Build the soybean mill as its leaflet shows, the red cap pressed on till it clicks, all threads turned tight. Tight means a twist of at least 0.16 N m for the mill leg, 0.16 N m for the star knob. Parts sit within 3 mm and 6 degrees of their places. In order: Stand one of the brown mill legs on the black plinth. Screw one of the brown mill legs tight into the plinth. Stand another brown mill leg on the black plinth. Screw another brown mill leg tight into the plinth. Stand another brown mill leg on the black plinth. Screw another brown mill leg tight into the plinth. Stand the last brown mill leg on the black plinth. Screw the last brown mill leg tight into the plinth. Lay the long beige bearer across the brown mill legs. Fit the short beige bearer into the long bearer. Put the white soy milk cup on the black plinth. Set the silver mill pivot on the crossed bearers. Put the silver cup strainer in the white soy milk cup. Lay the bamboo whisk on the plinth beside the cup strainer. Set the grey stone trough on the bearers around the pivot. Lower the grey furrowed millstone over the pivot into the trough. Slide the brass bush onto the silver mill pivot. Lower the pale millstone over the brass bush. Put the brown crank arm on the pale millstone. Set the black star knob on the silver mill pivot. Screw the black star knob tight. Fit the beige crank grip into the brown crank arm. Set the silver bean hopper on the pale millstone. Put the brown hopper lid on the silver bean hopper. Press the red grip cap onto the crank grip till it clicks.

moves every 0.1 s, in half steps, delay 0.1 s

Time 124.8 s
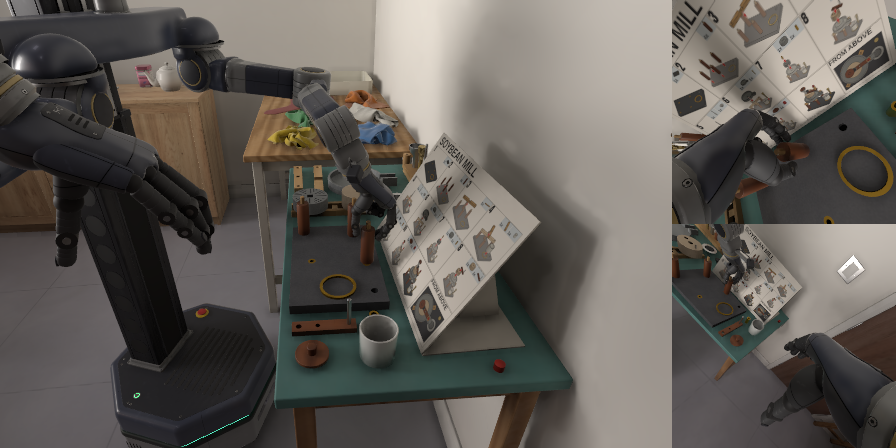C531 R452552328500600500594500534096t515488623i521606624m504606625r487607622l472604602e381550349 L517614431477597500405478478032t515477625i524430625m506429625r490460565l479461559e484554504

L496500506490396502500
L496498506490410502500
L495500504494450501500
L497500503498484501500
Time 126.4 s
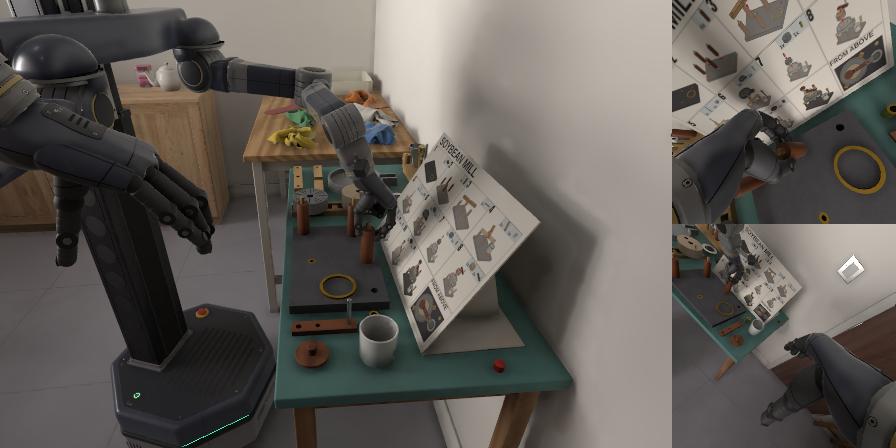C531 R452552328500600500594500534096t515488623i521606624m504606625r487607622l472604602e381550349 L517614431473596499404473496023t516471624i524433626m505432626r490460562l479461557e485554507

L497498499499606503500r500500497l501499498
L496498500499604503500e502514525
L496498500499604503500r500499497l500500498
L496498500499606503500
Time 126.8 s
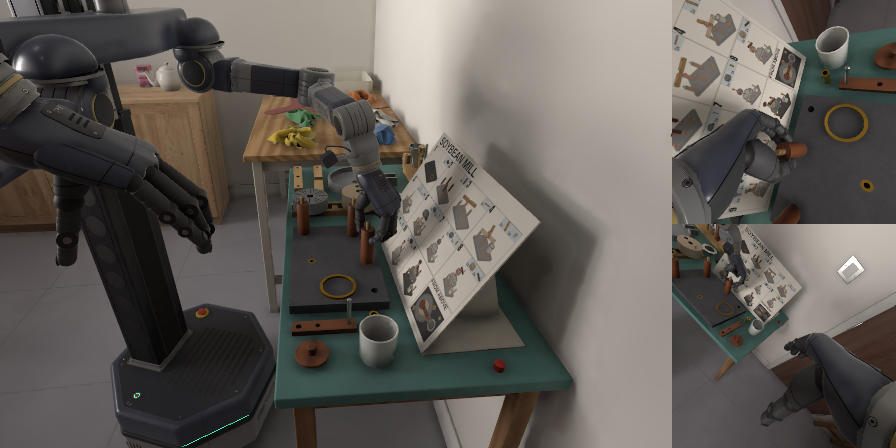C531 R452552328500600500594500534096t515488623i521606624m504606625r487607622l472604602e381550349 L517614431481596519430473566023t515471624i524434626m506432626r490460559l479460554e486556515

L494498501500606500500r500499498l500500498e496514486
L494498501500606500500
L495498502501606502500
L495498502501606502500r499499499l500499499
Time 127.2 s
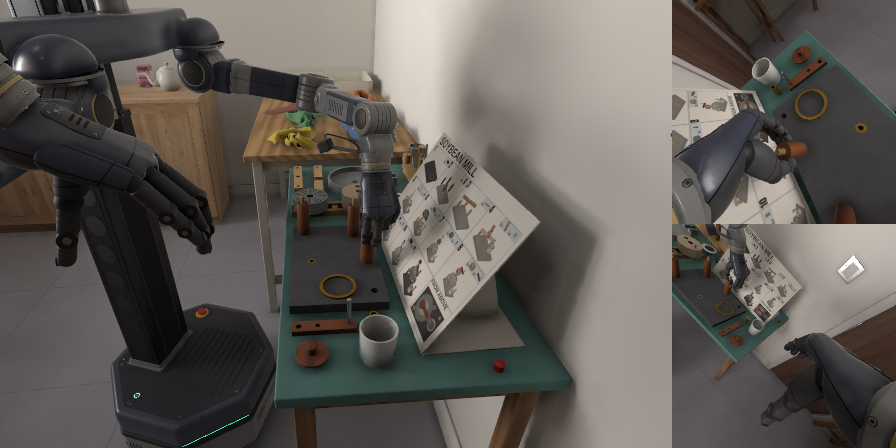C531 R452552328500600500594500534096t515488623i521606624m504606625r487607622l472604602e381550349 L517614431500596527500473596023t515471624i524434626m506432626r490459557l479460552e486559513

L495498504502606499500e485482430
L495498504502608499500
L495498504502594499500
L495498504502552499500
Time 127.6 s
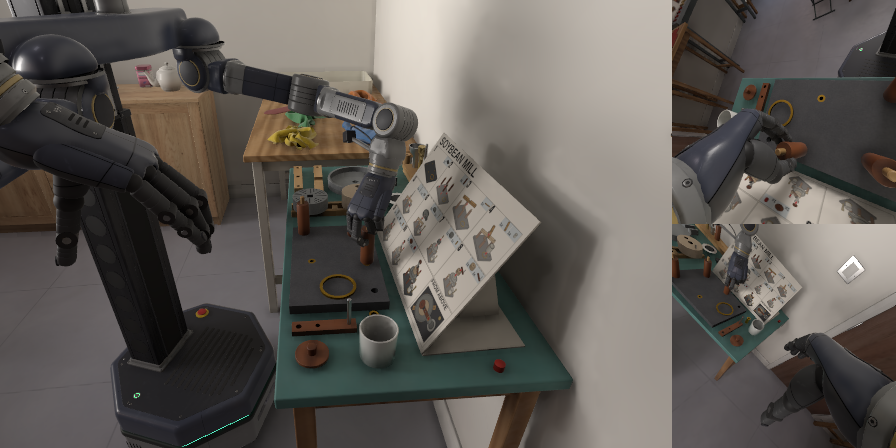C531 R452552328500600500594500534096t515488623i521606624m504606625r487607622l472604602e381550349 L517614431519596519569473568023t516471624i524434626m506432626r490458556l478459551e482557499

L497498503502516499500
hold
hold
Lt502473490i497514496m499515494r500499499
L499498503501494497500t500493498i499503499m500504499r500499500
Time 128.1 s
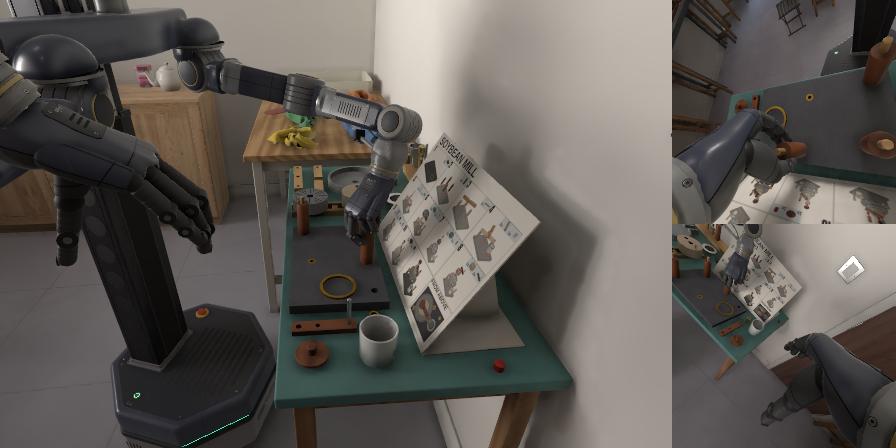C531 R452552328500600500594500534096t515488623i521606624m504606625r487607622l472604602e381550349 L517614431521596516578474557023t516471624i524434626m506432626r490458556l478459551e480556493

L498498501501474497500t500501500i500499500m500499500r500501500
L500498500502450499500t500502500i500498500m500497500r500501500
L501498502502424499500t500503500i500497500m500496500e519508553
L502498504501404497500t501505500i500496500m500495500r500500501l500500501
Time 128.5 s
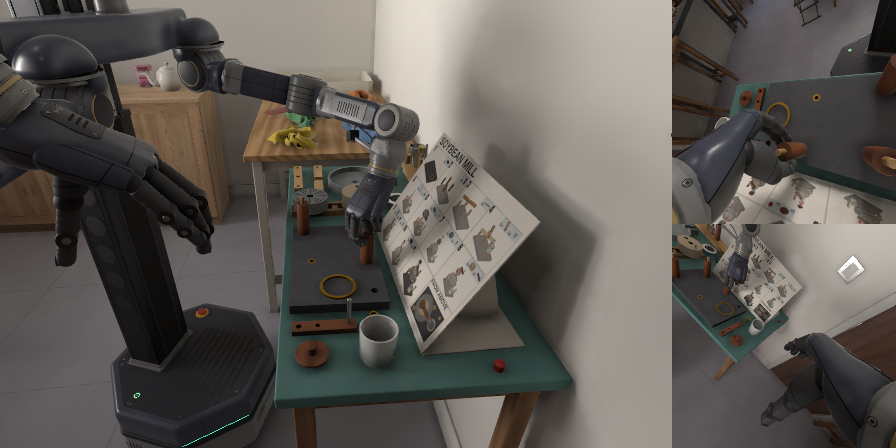C531 R452552328500600500594500534096t515488623i521606624m504606625r487607622l472604602e381550349 L517614431518596520565473571028t515474625i525432626m506431626r490458556l478459551e482557498

L502498504499396498500t500504500m500499500r500501502
L501498502498394501500t500502500i499499500r500501506l501502505
L501500502498394501500r500501504l500501503e508494538
L502500504500394500500t500499500r500500503l501503504
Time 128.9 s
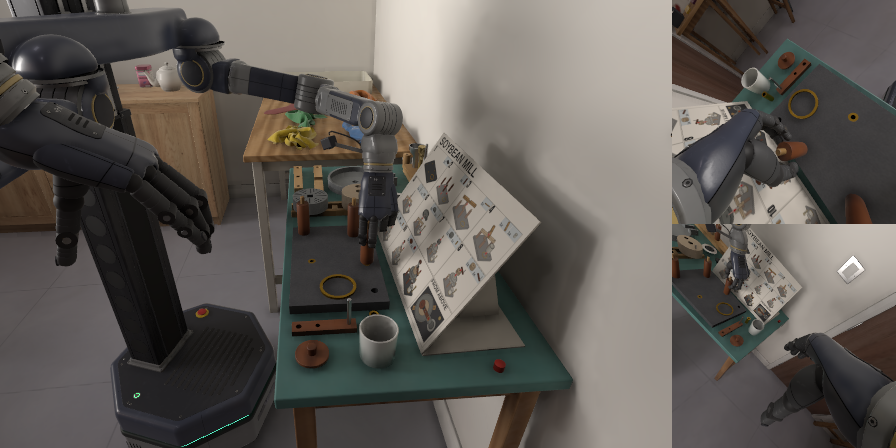C531 R452552328500600500594500534096t515488623i521606624m504606625r487607622l472604602e381550349 L517614431499596528498472596035t516478625i524428626m506428626r490459559l478459553e485559511

L502498504500394500500r500500502l501502503
L502498504500394500500l501501503e502482495
L500498504500394500500r500500502
L500498504500394500500r500500502e497482473
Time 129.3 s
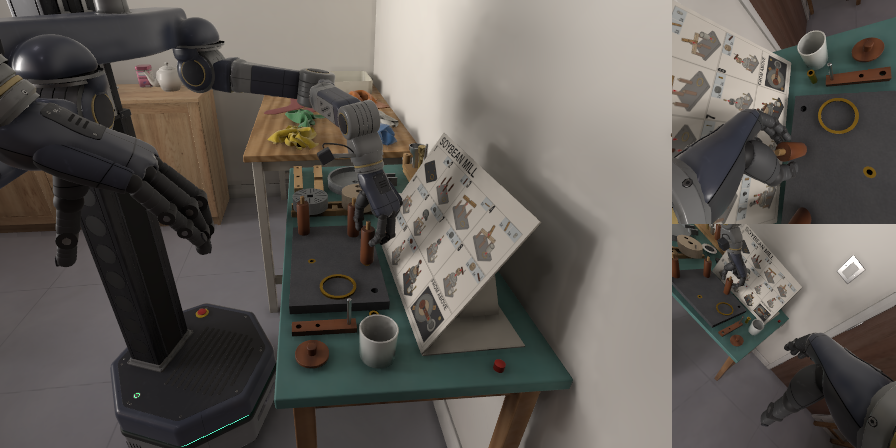C531 R452552328500600500594500534096t515488623i521606624m504606625r487607622l472604602e381550349 L517614431481596521436472572034t516478625i524429626m506429626r490460562l479462557e486556515

L500498504500394500500r500500502l500499501
L500498504500394500500r500500502
L498500505500394500500e487498445
L496500506500394500500r500500501
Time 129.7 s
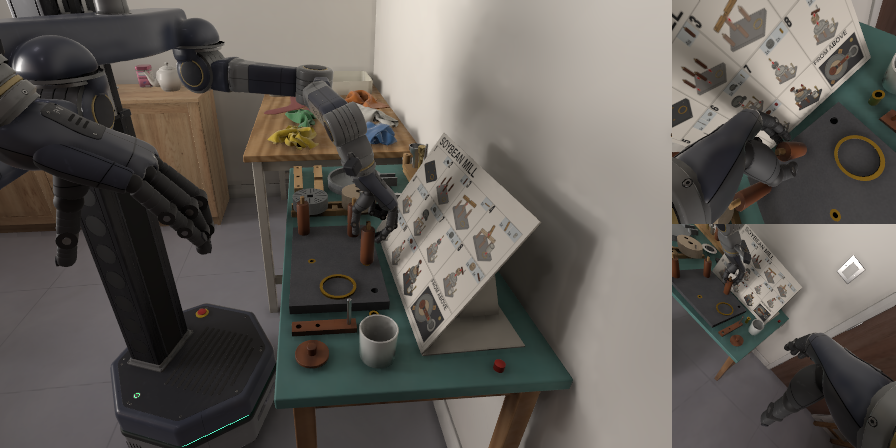C531 R452552328500600500594500534096t515488623i521606624m504606625r487607622l472604602e381550349 L517614431472596498404472494034t516478625i523429626m506429626r490460565l479461559e485553508

L496498506500394500500
L495500504500402500500e477502442
L495500504502440499500
L497498503502480499500
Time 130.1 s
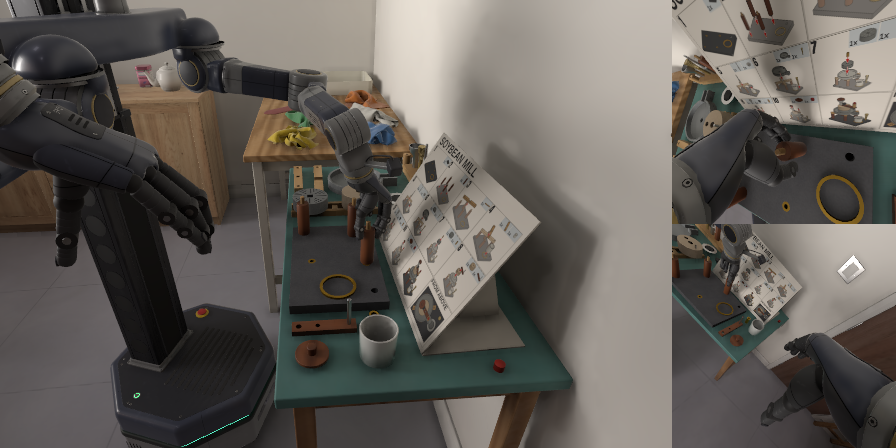C531 R452552328500600500594500534096t515488623i521606624m504606625r487607622l472604602e381550349 L517614431482596479437472428034t516478625i523429626m506429626r490460566l479461559e481554496

hold
hold
hold
hold
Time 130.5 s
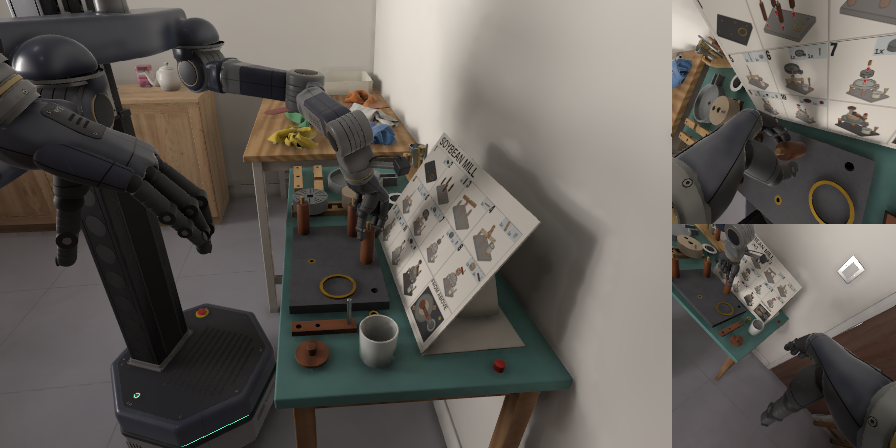C531 R452552328500600500594500534096t515488623i521606624m504606625r487607622l472604602e381550349 L517614431484596478443473422034t516478625i523429626m506429626r490460566l479461559e481553494

L499498503
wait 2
L500498504498502501500t499491500i500506500m500509500
L499500503498508501500t499489500m500511500
L499500503500526500500t500495500i500507500m500506500
L497500499500548500500t501492498i500505499m500505498
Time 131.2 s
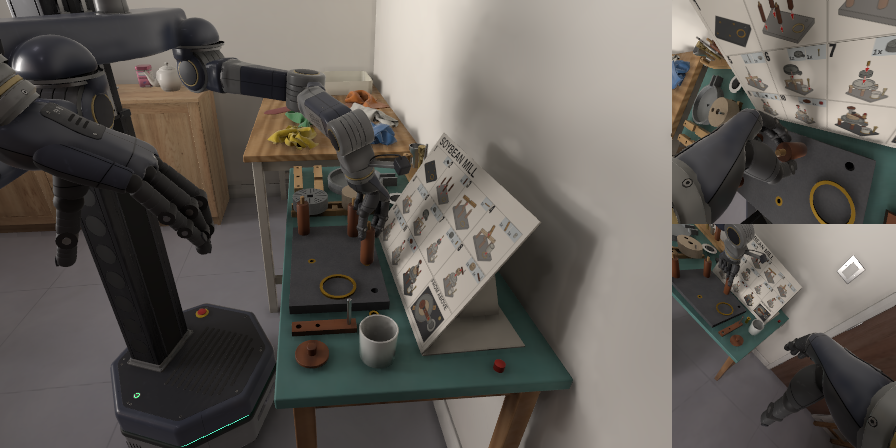C531 R452552328500600500594500534096t515488623i521606624m504606625r487607622l472604602e381550349 L517614431483596478441472424027t515474625i524432626m506433627r490460566l479461559e481553495

L499500498500574500500t502476491i499512496m500512494r500500498l500500498
L498500496498596501500t503462483i497519493m499518491r500500497e517494549
L498500496498604501500t504459480i497521492m499521489l501500497
L497498497498604501500t504459480i497521492m499523489r500500497
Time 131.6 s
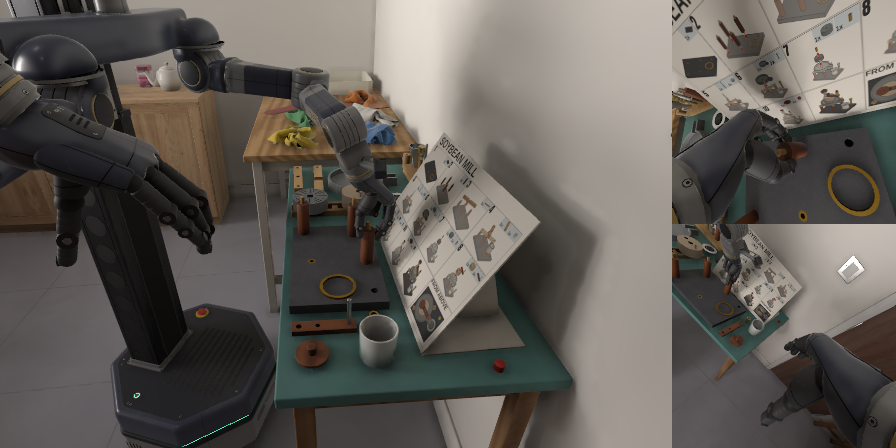C531 R452552328500600500594500534096t515488623i521606624m504606625r487607622l472604602e381550349 L517614432475596488415473456025t516473625i524434626m506433626r490460565l479461558e484553503

L497498499498606501500t503463483i498519493m500521490r500500497l501499498e510506544
L496498500498606501500t504460480i497521492m500523489l501500498
L496498500499604503500r500500497l500500498
L493498499501606502500t504463483i496519493m499521490l500500498e500514511
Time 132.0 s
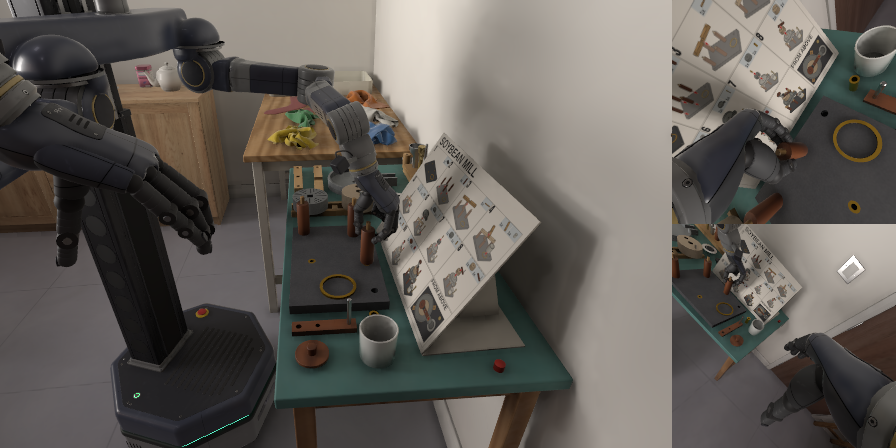C531 R452552328500600500594500534096t515488623i521606624m504606625r487607622l472604602e381550349 L517614431476596512412473540024t516472624i525434625m507433626r490460561l479460555e486554513

L493498499501606502500t504460480i496521492m498523489r500499497l500500498
L492498501499604503500t504463483i496519493m498522490l500499498
L493498503499606503500t505460480i497521492m498523489r500499498l500499498
L493498503501606502500t505463483i497519493m498522490e492504458
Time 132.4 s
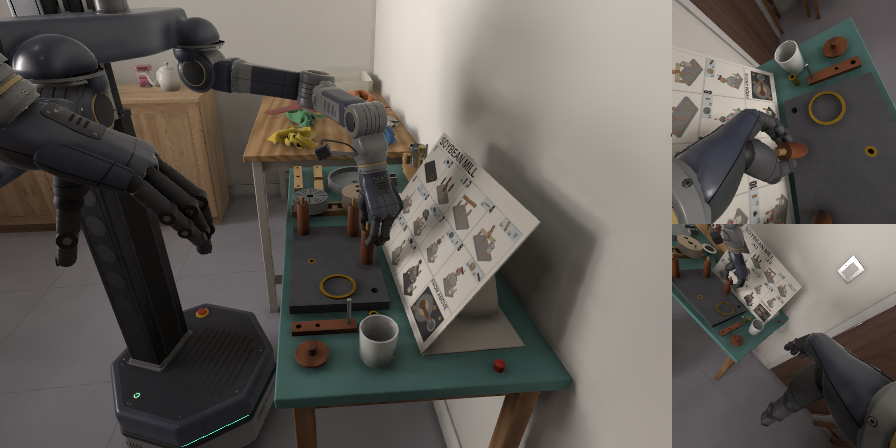C531 R452552328500600500594500534096t515488623i521606624m504606625r487607622l472604602e381550349 L517614431491596526467473591024t515472624i525434625m507433626r490459558l479460553e486558515

L493498505503606501500t504470488i497515495m500518492r499499498l500499499e488494444
L496498506502606499500t503471489e487488429
L496500506502606499500r499499499
L496498506502600499500r500498499
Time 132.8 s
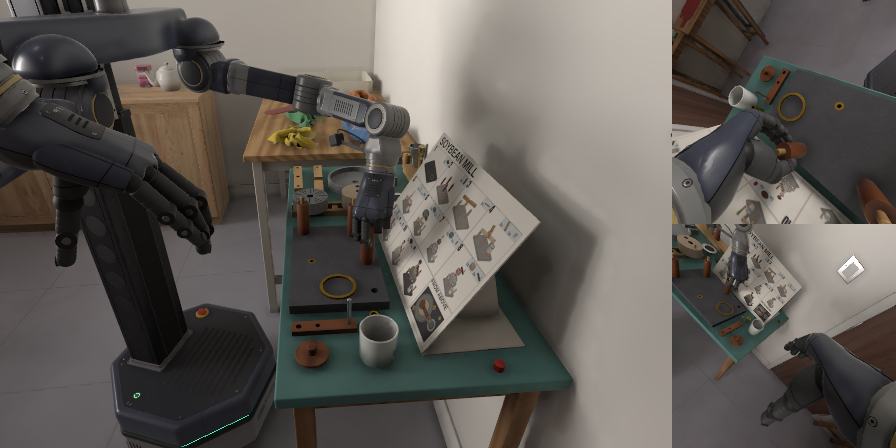C531 R452552328500600500594500534096t515488623i521606624m504606625r487607622l472604602e381550349 L517614431512596524543473586023t516472624i525434625m505433626r490458556l478459551e484558505

L498498505500562500500
Lt502466486i497517495m499519492r500499500
Lt502463483i497519494m499521491
Lt502464484i497518494
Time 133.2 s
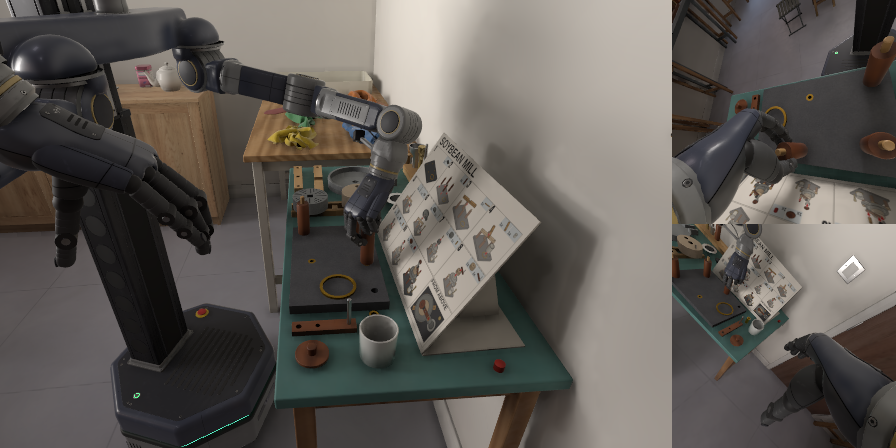C531 R452552328500600500594500534096t515488623i521606624m504606625r487607622l472604602e381550349 L517614431521597515578474557023t516472624i524434625m506433626r490457556l478458551e480556494

Lt502473490i497513496m500516494
Lt501490498i499504499m500505498
L499498503501494497500t500501500i500499500m500499500
L501498502501474497500t500502500i500498500m500497500
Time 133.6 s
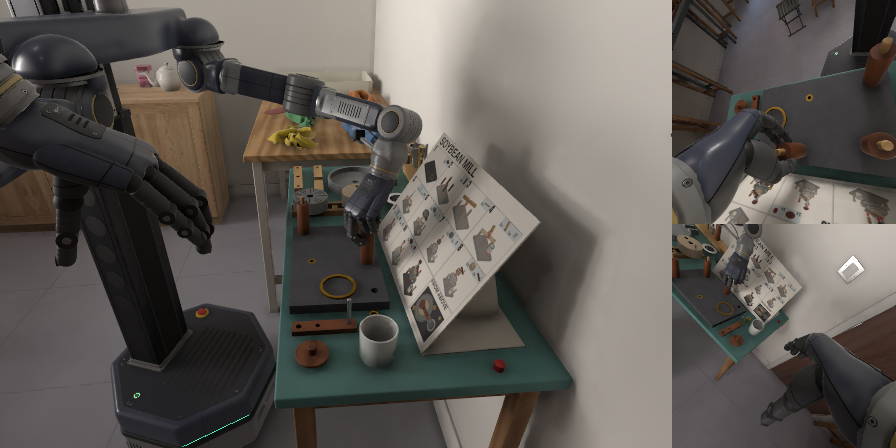C531 R452552328500600500594500534096t515488623i521606624m504606625r487607622l472604602e381550349 L517614431521597516578474557024t516472624i524434625m505433626r490457556l478458551e480556494

L501500502501450497500t500503500i500497500m500496500
L501500502501424497500t500504500i500496500m500496500e520510557
L501498502500404500500t500504500i499497500m501498500r500501502l500500503
L501498502500396500500t500502500i499497500r500502506l500501503
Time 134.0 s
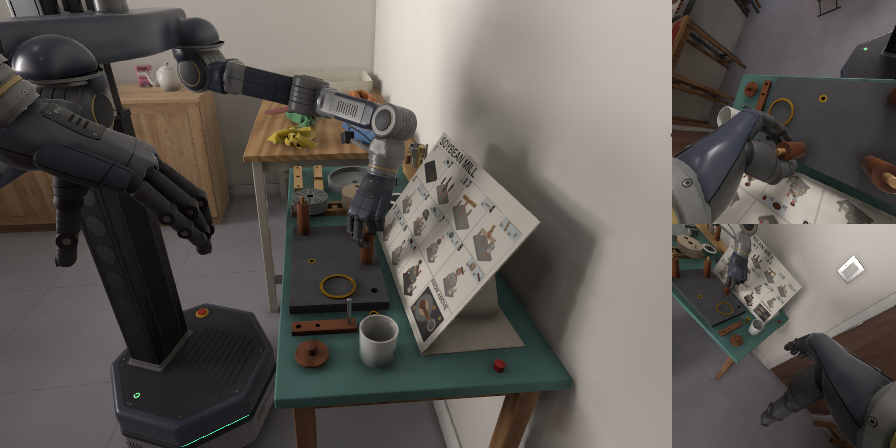C531 R452552328500600500594500534096t515488623i521606624m504606625r487607622l472604602e381550349 L517614431515596523552472581031t516476625i525430626m505429626r490457556l478458551e483558502

L501498502500394500500i499500500r500501504l501502506e511498550
L501500502500394500500r500501503
L502498504500394500500t499499500m501501500r500502504l500500503
L502498504497394499500l500500502e505484511
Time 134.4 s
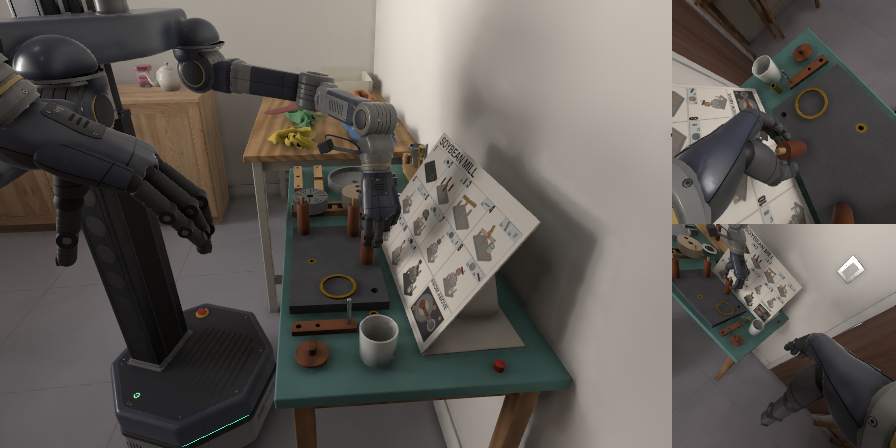C531 R452552328500600500594500534096t515488623i521606624m504606625r487607622l472604602e381550349 L517614432494596528479472593034t516478625i524429626m506428626r490459561l479460556e486558514

L502498504497394499500r500501503l500500502
L500498504500394500500r500500502l501501502
L500500504501394502500e496484471
L500498504500394500500r500499501
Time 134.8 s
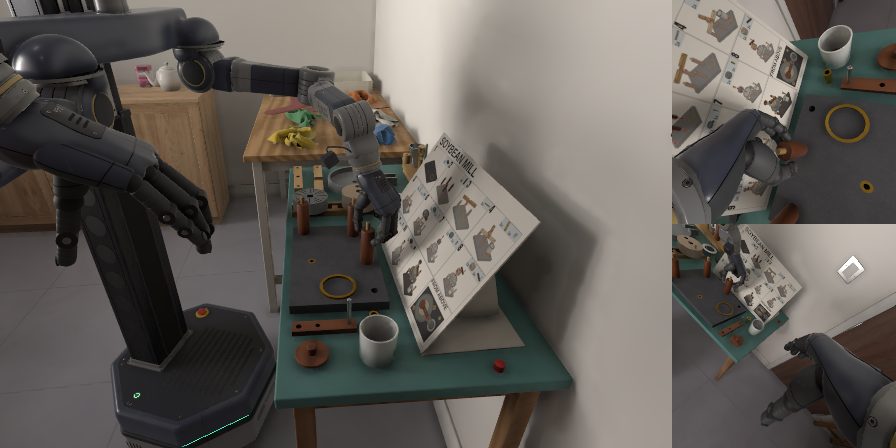C531 R452552328500600500594500534096t515488623i521606624m504606625r487607622l472604602e381550349 L517614432478596516423473558033t515477625i524429626m507429626r490461564l478460559e486555514

L498498505500394500500r500499501
L498498505500394500500e487498445
L498500505500394500500
L495498504500394500500e479502437
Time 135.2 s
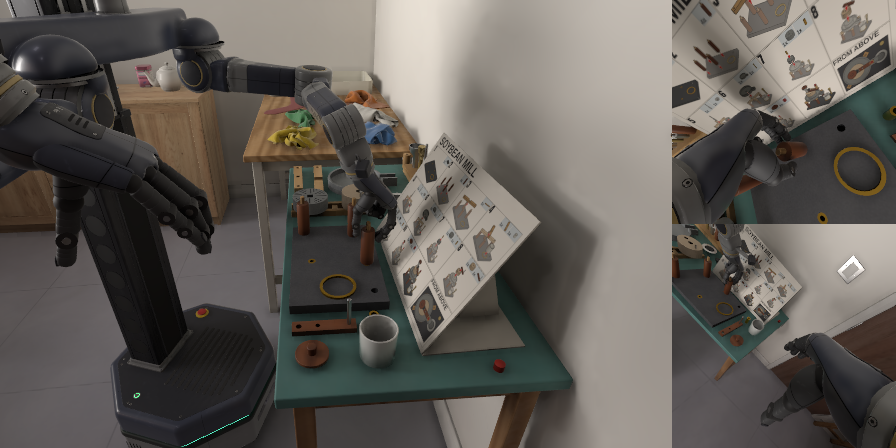C531 R452552328500600500594500534096t515488623i521606624m504606625r487607622l472604602e381550349 L517614431473596493407472475033t515477625i524429626m507429626r490460566l479461560e485553505

L493500505500402500500
L495498504502440499500
L497500503
L499498503500498500500
